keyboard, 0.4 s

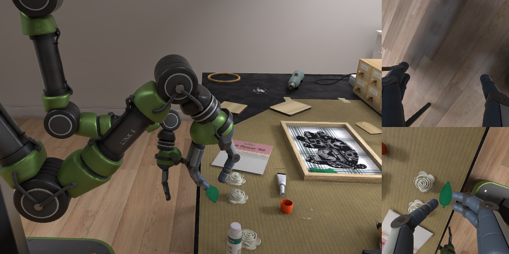R 47 396 608, 4 100 -5, -93 2 -35, 25, tips 0 -22 145, 12 21 146, -12 20 146. L -18 674 998, 49 86 -13, -82 41 -41, 126, tips 0 75 145, 12 -74 147, -12 -74 147. Camera 1187, 0 41 91, 100 0 0

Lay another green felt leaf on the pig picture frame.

R> f15 w1 i3 e1 j1
